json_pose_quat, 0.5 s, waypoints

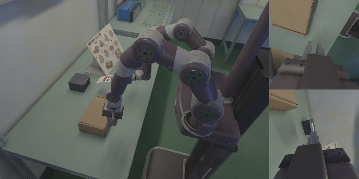R 561 -185 933, 95 24 -21, 22 0 98, 0. L 438 162 941, 8 -5 -100, -99 -13 -7, 20. Base. Camera 236 675 1679, 14 -72 -68, -97 -25 6
{"right": {"position": [0.561, -0.185, 0.933], "rotation": [0.373, 0.495, 0.599, 0.506], "gripper": 0.000}, "left": {"position": [0.438, 0.162, 0.941], "rotation": [0.006, -0.749, 0.661, -0.045], "gripper": 0.020}, "base": [0.000, 0.000, 0.000]}

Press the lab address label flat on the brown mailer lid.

{"right": {"position": [0.543, -0.065, 0.934], "rotation": [0.375, 0.490, 0.602, 0.507], "gripper": 0.001}, "left": {"position": [0.510, 0.145, 0.961], "rotation": [0.022, -0.730, 0.681, -0.045], "gripper": 0.000}}
